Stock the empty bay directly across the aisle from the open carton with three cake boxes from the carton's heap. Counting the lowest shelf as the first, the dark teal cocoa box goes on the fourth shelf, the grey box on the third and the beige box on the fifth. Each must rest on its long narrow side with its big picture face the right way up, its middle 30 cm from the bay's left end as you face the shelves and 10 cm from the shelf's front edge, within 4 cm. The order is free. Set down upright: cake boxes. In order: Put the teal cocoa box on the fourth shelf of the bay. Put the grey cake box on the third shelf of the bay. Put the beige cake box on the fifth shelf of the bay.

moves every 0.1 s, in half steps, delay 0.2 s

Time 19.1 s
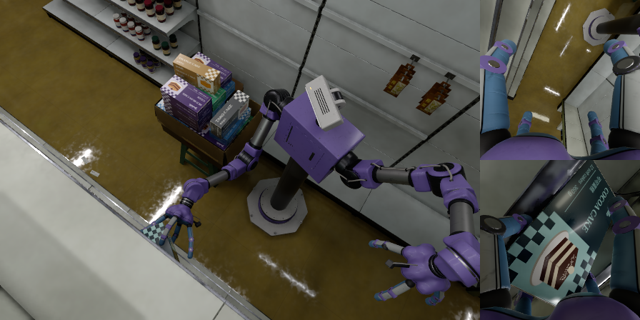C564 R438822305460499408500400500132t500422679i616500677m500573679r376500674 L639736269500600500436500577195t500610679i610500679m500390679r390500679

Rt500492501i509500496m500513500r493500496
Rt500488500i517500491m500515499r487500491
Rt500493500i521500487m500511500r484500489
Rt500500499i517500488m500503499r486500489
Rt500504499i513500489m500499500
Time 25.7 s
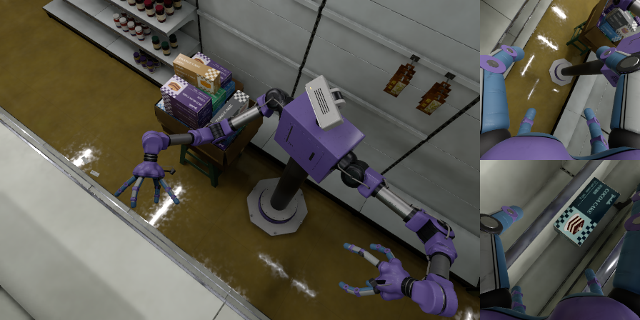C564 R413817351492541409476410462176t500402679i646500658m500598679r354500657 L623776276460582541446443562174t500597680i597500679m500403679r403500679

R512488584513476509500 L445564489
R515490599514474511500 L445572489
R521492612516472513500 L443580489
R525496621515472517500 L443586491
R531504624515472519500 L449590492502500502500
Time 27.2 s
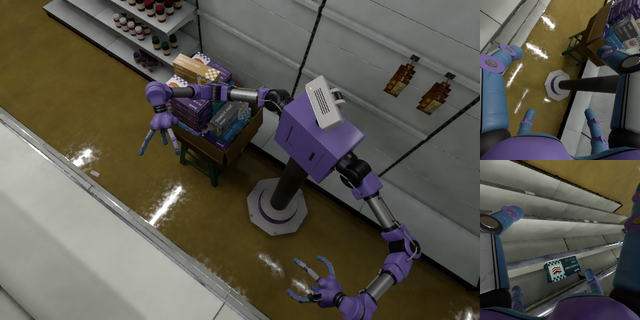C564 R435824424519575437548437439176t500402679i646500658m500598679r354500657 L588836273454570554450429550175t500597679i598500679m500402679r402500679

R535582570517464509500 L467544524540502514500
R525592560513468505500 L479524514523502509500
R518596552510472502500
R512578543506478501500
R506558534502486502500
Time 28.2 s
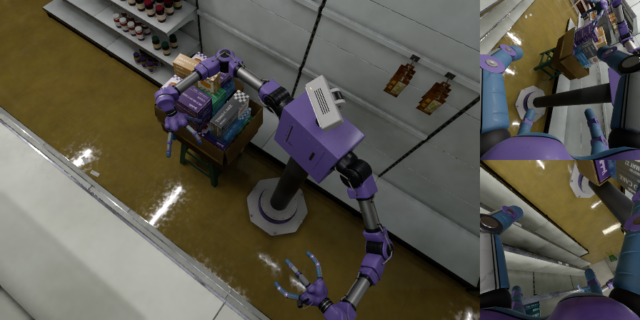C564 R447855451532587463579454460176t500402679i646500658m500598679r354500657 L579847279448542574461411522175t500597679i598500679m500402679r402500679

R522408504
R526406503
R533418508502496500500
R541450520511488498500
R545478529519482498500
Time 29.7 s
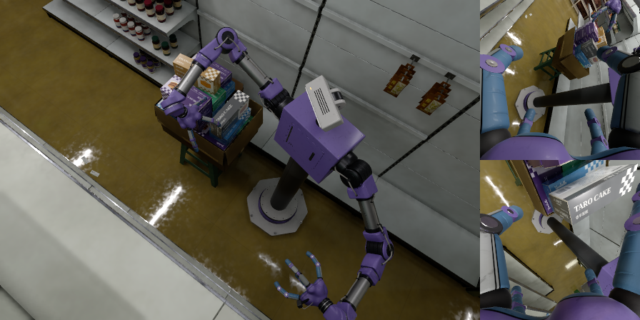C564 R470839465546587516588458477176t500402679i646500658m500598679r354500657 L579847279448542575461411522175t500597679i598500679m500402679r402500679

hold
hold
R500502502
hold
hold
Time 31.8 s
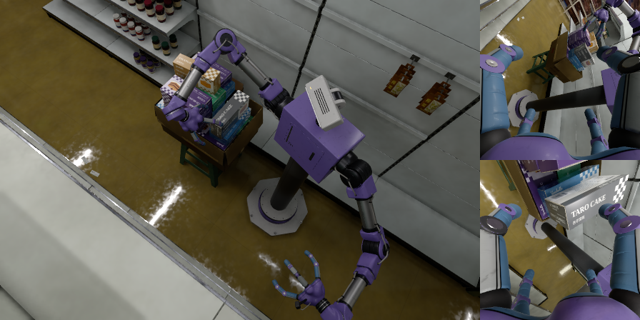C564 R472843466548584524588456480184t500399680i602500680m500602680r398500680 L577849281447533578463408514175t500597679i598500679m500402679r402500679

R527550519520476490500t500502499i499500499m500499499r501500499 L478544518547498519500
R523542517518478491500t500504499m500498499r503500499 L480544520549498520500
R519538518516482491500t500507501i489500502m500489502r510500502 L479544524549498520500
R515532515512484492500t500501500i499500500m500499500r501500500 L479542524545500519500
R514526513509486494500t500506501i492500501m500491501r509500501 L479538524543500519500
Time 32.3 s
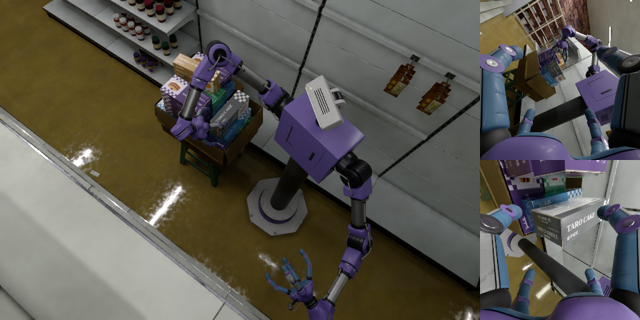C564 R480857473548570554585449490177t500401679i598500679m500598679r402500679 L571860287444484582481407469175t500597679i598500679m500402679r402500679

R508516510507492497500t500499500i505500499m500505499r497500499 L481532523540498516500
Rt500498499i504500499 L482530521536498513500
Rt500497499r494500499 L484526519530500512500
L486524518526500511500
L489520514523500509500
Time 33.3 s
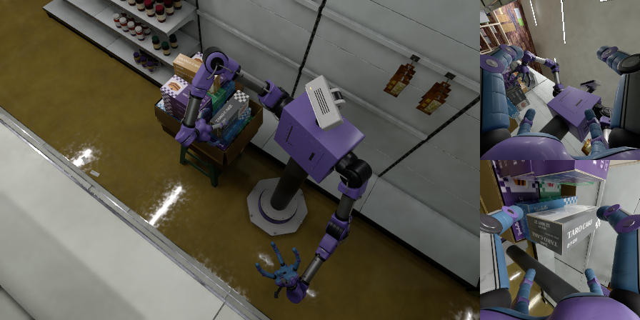C564 R482862476546564562584446494176t500403679i597500679m500598679r402500679 L564871295453433558500435424175t500597679i598500679m500402679r402500679

R510512512
R520526524
R524534531
R526536534
R526536536
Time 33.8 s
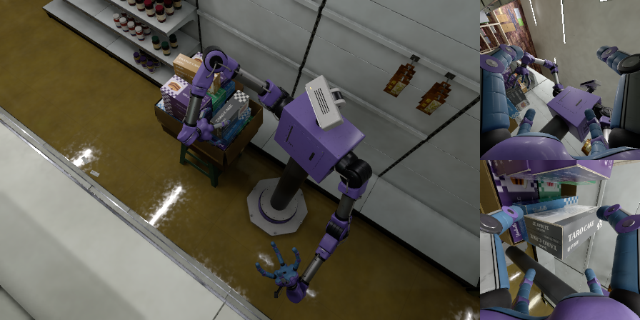C564 R485865479546564562584446494176t500403679i597500679m500598679r402500679 L564871295454433558500435424175t500597679i598500679m500402679r402500679

R526536536
R524534533
R524532531500498500500
R519528526
R515520519
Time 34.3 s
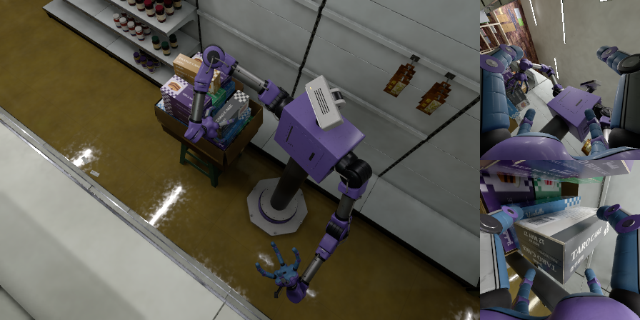C564 R491874488546564561584446494176t500403679i597500679m500598679r402500679 L564872295453433558500435424175t500597679i598500679m500402679r402500679

R508510510
hold
R500500500
Rt500507500i495500500m500495500r505500500
Rt500513500i489500500m500489500r511500500
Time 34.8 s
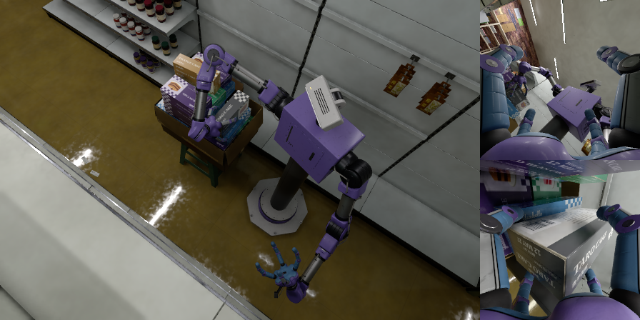C564 R495878492546564562584446494176t500403679i597500679m500598679r402500679 L564871295454433558500435424175t500597679i598500679m500402679r402500679

Rt500512500i489500500m500489500r511500500
Ri489500500m500489500r511500500
Rt500503500i489500500m500489500r511500500
Rt500503500i489500500m500489500r511500500
Rt500505500i489500500m500489500r511500500
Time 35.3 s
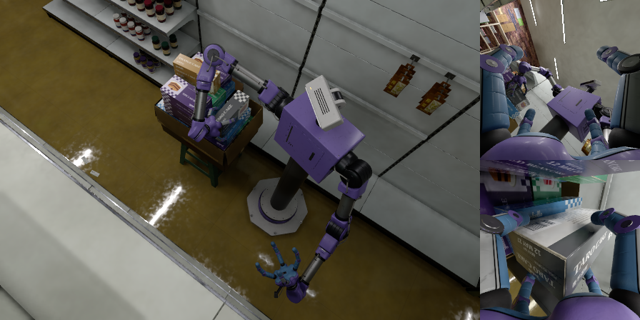C564 R494878492546564562584446494150t500416679i584500679m500585679r416500679 L564871295454433558500435424175t500597679i598500679m500402679r402500679

Rt500507500i489500500m500489500r512500500
Rt500508500i490500500m500490500r510500500
Rt500509500i502500500m500495500r505500500
Rt500508500m500501500r499500500
Rt500501500i495501499m500496499r504500499
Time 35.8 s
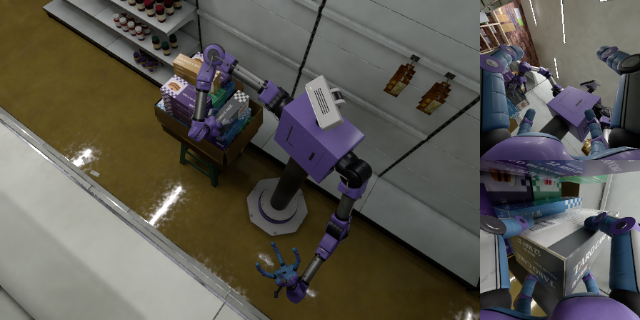C564 R494878492546564562584446495126t500425679i572499679m500570679r430500679 L564871295454433558500435424175t500597679i598500679m500402679r402500679

Rt500506499i486501498m500487498r513499498
Rt500511499i478501498m500478497r521499497
Rt500514499i479501498m501479497r521499497
Rt500513499i481503498m503482497r519497497
R500498500i483505498m505484497r517495497
R500488500r517494497
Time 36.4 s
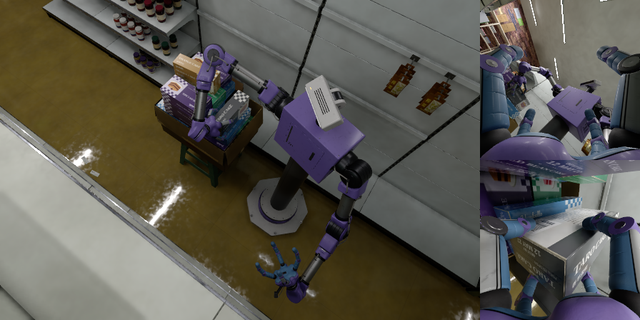C564 R495878492546564562584446495118t500428679i569497679m497565678r435503679 L564871295454433558500435424175t500597679i598500679m500402679r402500679

R500478500i483506498
R500472500m506484497r517493497
R500472500
R502478500i484507498m507484498r517492497
hold
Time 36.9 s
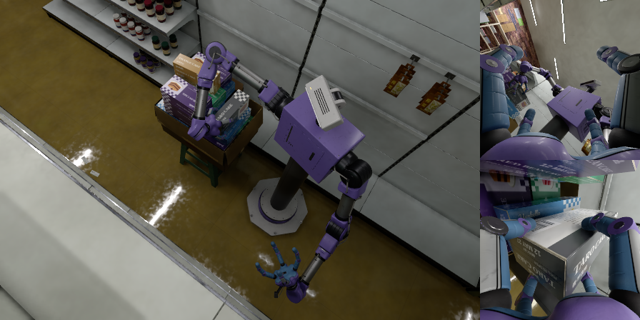C564 R494876492545565561584446495117t500428679i568497679m497565678r435503679 L564871295454433558500435424175t500597679i598500679m500402679r402500679

Ri483508497m508485497r517492497
hold
Ri483509498r517491497
R500498502
R493486497501504496500i483510497m509485497r517490497 L498504512
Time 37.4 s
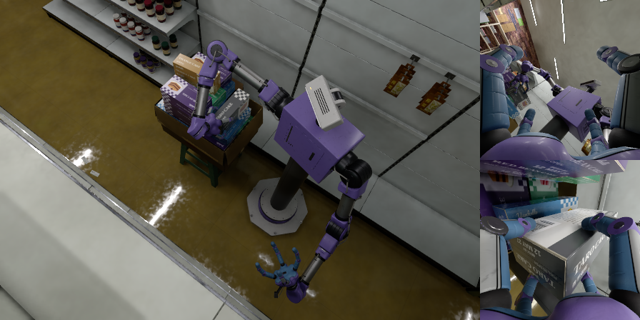C564 R494872492545565561584446495117t500428679i568497679m497564679r435502679 L564871295454433558500435424175t500597679i598500679m500402679r402500679

R481466484497512493500 L495512536498500502500
R469454471494522491500 L492520560495500503500
R463454462486530489500m510485497r517489497 L489524575495502503500
R456454455480536488500 L487528587495502503500
R451448450474542489500i484511497m511485497r517488497 L487528597495500505500
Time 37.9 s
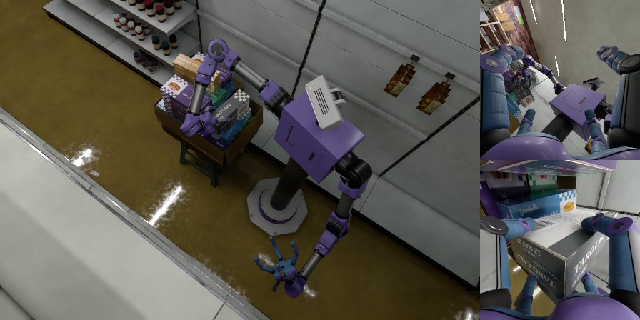C564 R491867488552565555582443490117t500428679i568497679m497564679r435502679 L563874302454433559501434425175t500597679i598500679m500402679r402500679

R445440446467544490500 L489528596495500505500
R441432448463544489500 L490528592493500503500
R442422452461542490500 L490522582494500501500
R446408455461540492500 L489512569494500501500
R463406460463534493500t499512499i483512497m512485497 L489496557496500501500
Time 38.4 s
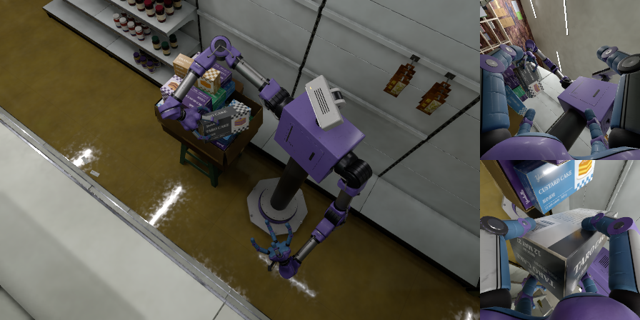C564 R476850471572569507569430479117t500428679i568497679m497564679r435502679 L560882329457434562503431428175t500597679i598500679m500402679r402500679

R485416462471526492500 L486486540
R505444464477518491500 L487482526
R519508463485510493500t499512499i483513497m513485497 L493488513
R528570461 L497496504
R534596464499502496500
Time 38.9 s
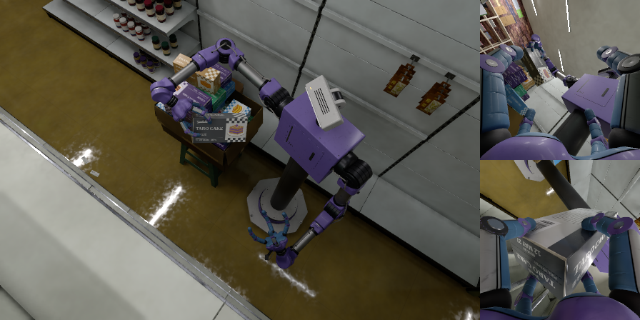C564 R470831460572564472562423483117t500428679i568497679m498564679r435502679 L557880341457435563504429430175t500597679i598500679m500402679r402500679

R532596474
R528588483498502498500
R527576487498502498500
R529570489498502498500
R533572490
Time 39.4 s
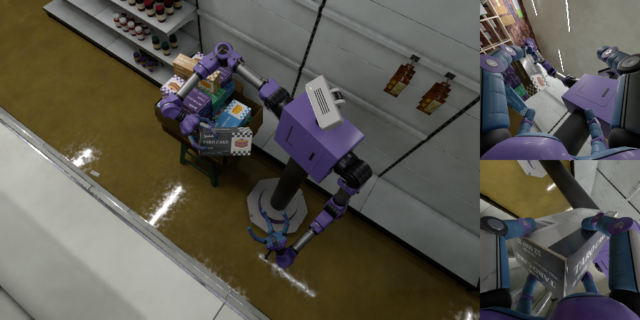C564 R478853452572561468560421484117t500428679i569497679m498564679r436502679 L556880341457435563504429430175t500597679i598500679m500402679r402500679

R538574491
R545568490500502498500
R551558481498504498500
R556552474499506496500
R565538458499510494500
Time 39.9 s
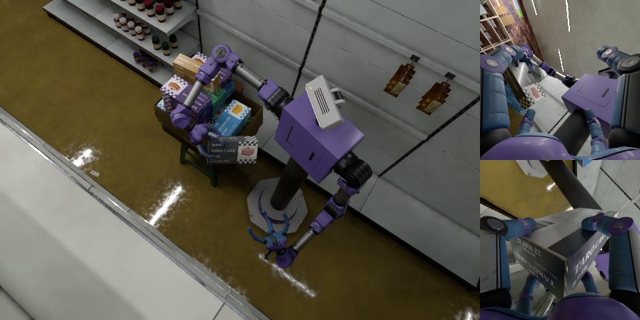C564 R489874448572560467559421484117t500428679i569497679m498564679r436502679 L556880341457435563504429430175t500597679i598500679m500402679r402500679

R577518431498514491500
R569492416496518489500
R539470416496518489500
R513456421496518489500
R504466446496512491500
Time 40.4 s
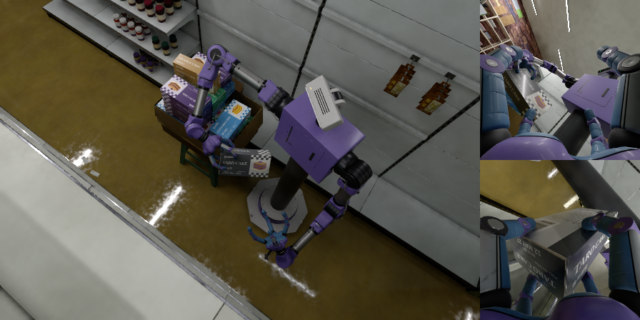C564 R507880431572555457552417480117t500428679i569497679m498564679r436502679 L556880341457435563504429430175t500597679i598500679m500402679r402500679

hold
L500500502
hold
hold
hold
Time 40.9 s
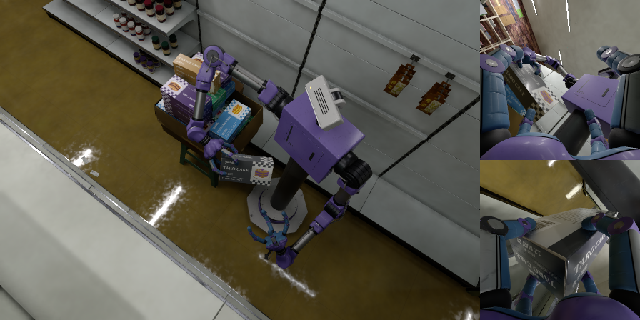C564 R508875422571552451547415478117t500428679i569497679m498564679r436502679 L556880341457435563504429430175t500597679i598500679m500402679r402500679

R479478504499502494500
R458456506500504492500
R443440511497504493500
R436430514497502493500
R429418521497502493500
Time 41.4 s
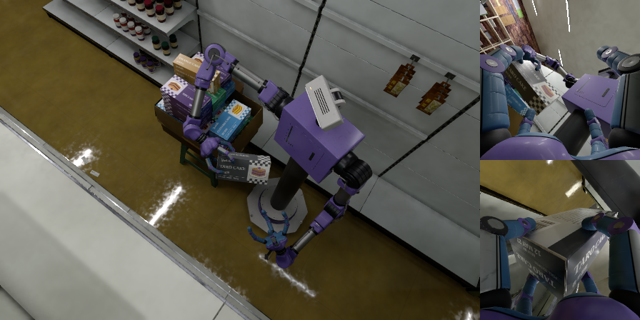C564 R502869423571550450545414478117t500428679i569497679m498564679r436502679 L556880341457435563504429430175t500597679i598500679m500402679r402500679

R425410528497502493500
R425404538495504495500
R426402545493504497500
R429406551493504497500
R436422555493504495500
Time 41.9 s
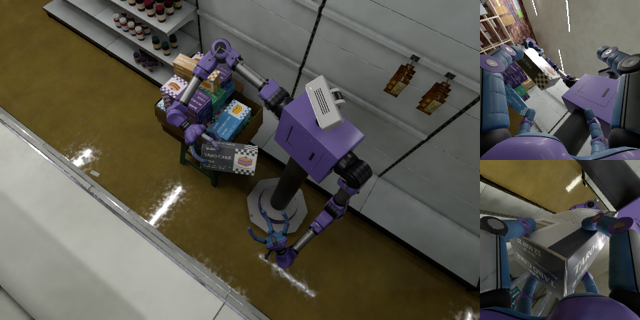C564 R482846430570548446543412478117t500428679i569497679m498564679r436502679 L556880341457435563504429430175t500597679i598500679m500402679r402500679

R461480541495504495500
R490542520497502495500
R516578501
R532586492
R541590490499500496500
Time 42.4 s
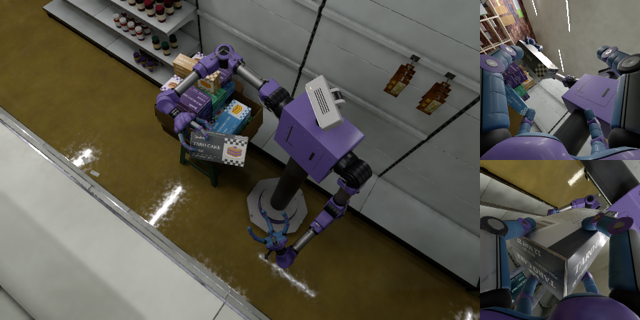C564 R471840439568545442541411480117t500428679i569497679m498564679r436502679 L556880341457435563504429430175t500597679i598500679m500402679r402500679

R544592492
R548588493
R550580494500500498500
R554570492501502496500
R566550476501502494500
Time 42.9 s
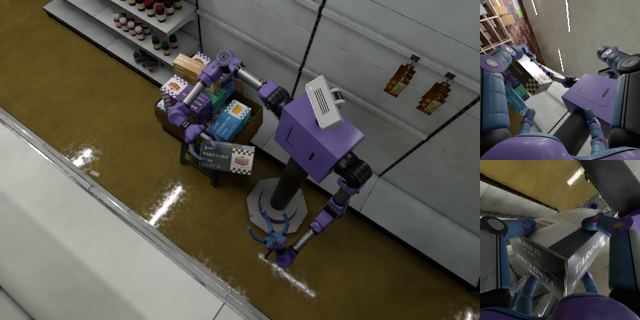C564 R481863437569544442540411480117t500428679i569497679m498564679r436502679 L556880341457435563504429430175t500597679i598500679m500402679r402500679

R576532458500504490500
R571502440498506489500
R557474428498506489500
R542456423498504489500
R521448425498504491500
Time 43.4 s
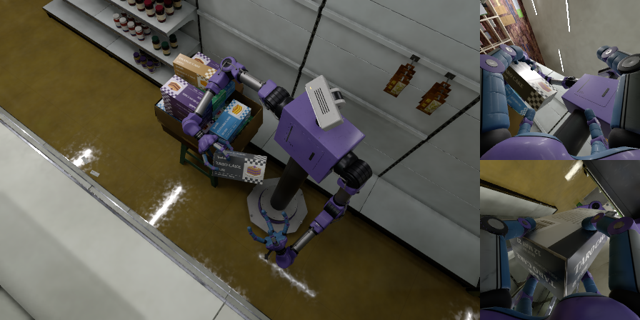C564 R500874426569539440534408479117t500428679i569497679m498564679r436502679 L556880341457435563504429430175t500597679i598500679m500402679r402500679

R504446427498506491500
R499454441
R500476469497502495500
hold
hold
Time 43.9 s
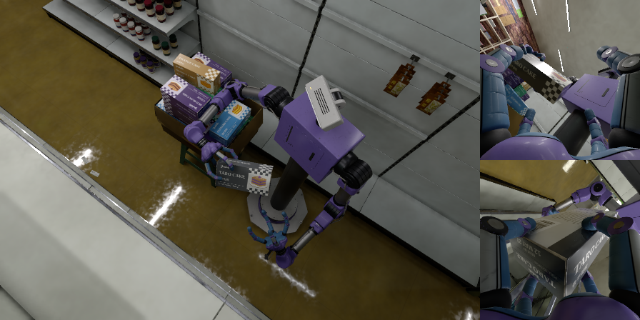C564 R504861408569536437529407479117t500428679i569497679m498564679r436502679 L556880341457435563504429430175t500597679i598500679m500402679r402500679

hold
hold
R486478477499500496500
R473458450502500492500
R468446433502500488500
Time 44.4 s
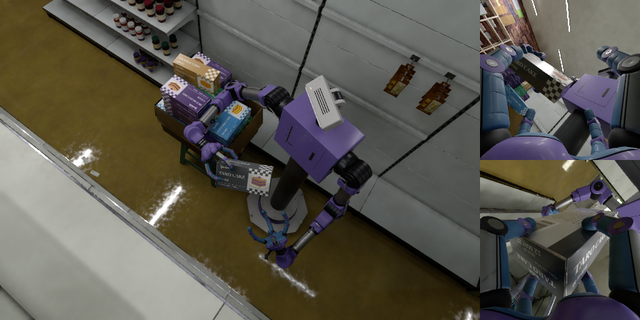C564 R504861408569535437528406479117t500428679i569497679m498564679r436502679 L556880341457435563504429430175t500597679i598500679m500402679r402500679

R471444429505500485500
R478444426506496481500
R489446420507492475500
R506454418508490469500
R531484416508490461500
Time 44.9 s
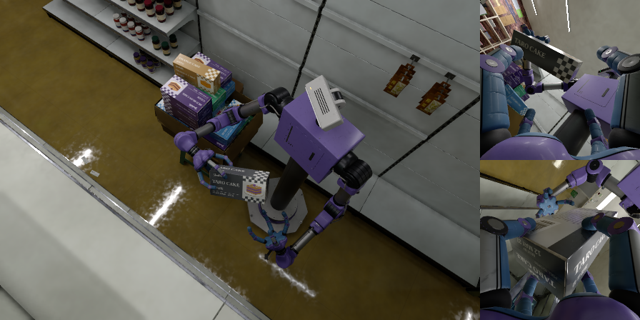C564 R497847390574530440517405474117t500428679i569497679m498564679r436502679 L556880341457435563504429430175t500597679i598500679m500402679r402500679

R554520421506490456500
R564554445502494460500
R563572471499500465500
R557576491499506471500
R551570500499508475500
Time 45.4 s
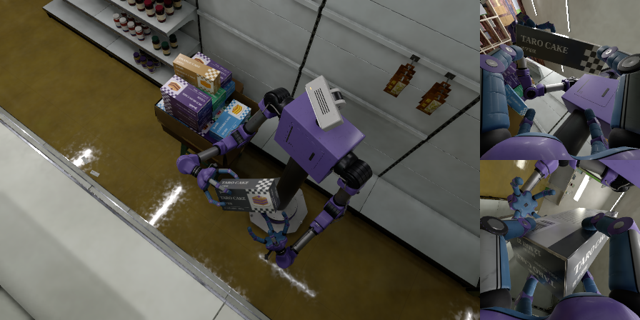C564 R507848372585508447490405469117t500428679i569497679m498564679r436502679 L556880341457435563504429429175t500597679i598500679m500402679r402500679

R546562507498508479500
R541552510500508482500
R535542509499506484500
R527532507500504488500
R515518505500502492500
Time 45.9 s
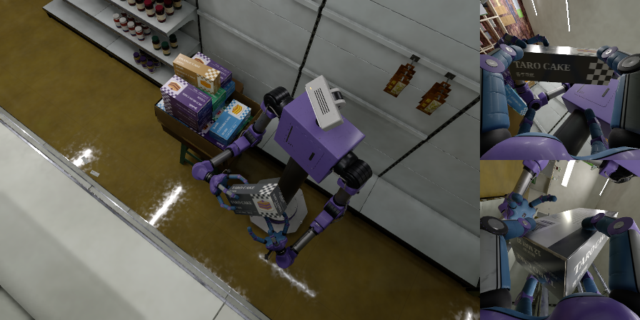C564 R520865372581490442468410471117t500428679i569497679m498564679r436502679 L556880341457435563504429430175t500597679i598500679m500402679r402500679

hold
hold
L500498502
L493484515
L484468531
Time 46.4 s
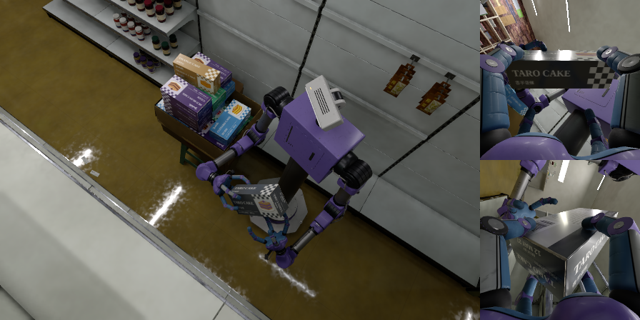C564 R524870373579486440463412472117t500428679i569497679m498564679r436502679 L556880341457435563504429430175t500597679i598500679m500402679r402500679

L475458542498498500500
L473454544
L474456542
L474462538
L480470531
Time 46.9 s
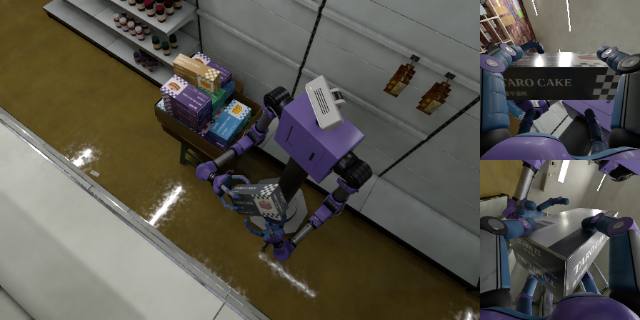C564 R524870373579486440463412472117t500428679i569497679m498564679r436502679 L552871349457436563504428430175t500597679i598500679m500402679r402500679

L485476524
L491486513
hold
hold
Lt500492500i495500500m500505500r505500500
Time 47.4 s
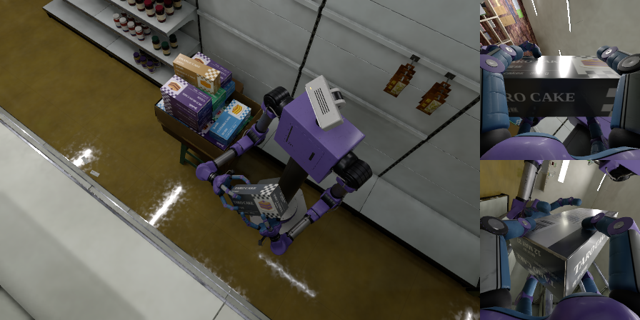C564 R524870373579486440463412472117t500428679i569497679m498564679r436502679 L547864357457436563504429430175t500597679i598500679m500402679r402500679

Lt500486500i489500500m500511500r511500500
Li489500500m500511500r511500500
Li489500500m500511500r511500500
Lt500498500i489500500m500511500r511500500
Lt500498500i489500500m500511500r511500500
Lt500495500i489500500m500511500r511500500
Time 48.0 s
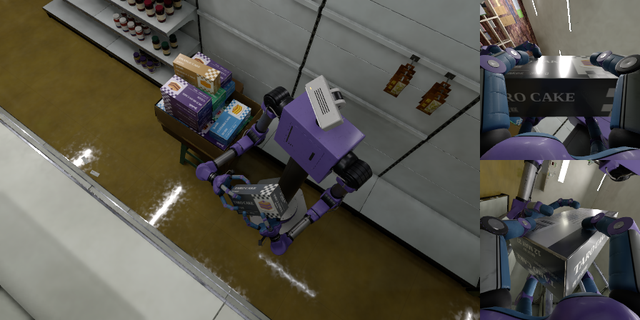C564 R524870373579486440463412472117t500428679i569497679m498564679r436502679 L547864357457436563504428430148t500584679i584500679m500416679r416500679

Lt500493500i488500500m500512500r512500500
Lt500491500i490500500m500510500r510500500
Lt500492500i495500500m500499500r499500500
Lt500491500i501500500
R500500502500500500500 Lt500496500
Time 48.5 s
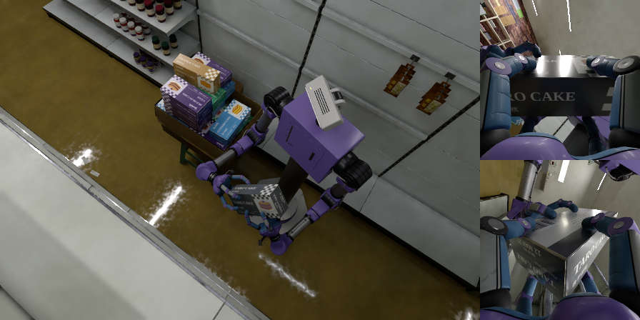C564 R524870372579486440463412472117t500428679i569497679m498564679r436502679 L547864357457436563504428430127t500576679i571500679m500429679r429500679

Lt500501500i499499500m501501500r502501500
R500498500 Lt500497499i491499499m500511499r511500499
Lt500491499i483500498m500519498r519500498
Lt500486498i478500496m501522497r522501497
Lt500486498m503518497r518503497
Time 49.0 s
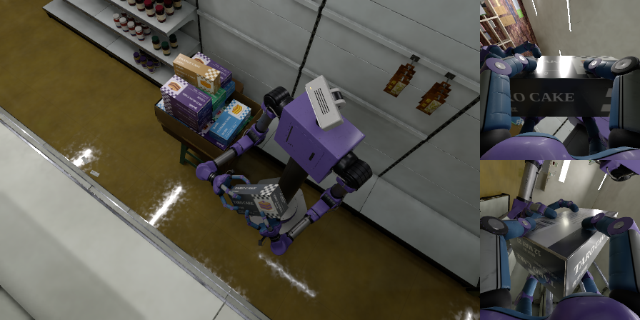C564 R524870373579487440463411471117t500428679i569497679m498564679r436502679 L547864357457436563504428430121t500570679i569500679m499429679r430499679

Li483496497
Li484494498m505517498r517506498
hold
Lr516507498
hold
Li484493497m506517497r517508497
R500500500500500500500t499509499i487504498m504488498r512496498
Rt500503500i495503500m503496500r504497500 Li484492497m507517497r517509497
Rt500499500i501500500m500501500r499500500
Rt500497500i504501500m501503500r497499500 Li484491497r516511497
